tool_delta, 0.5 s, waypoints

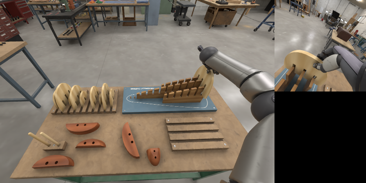R 420 383 521, 11 91 41, 99 -10 -5, 7, tips 12 26 105, 19 46 105, 5 47 105, -8 36 47. Base. Camera 649, 0 72 69, 100 0 0

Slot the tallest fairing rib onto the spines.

R496499507500500500493t505517495i498489495m500494498r500500500 B500500500
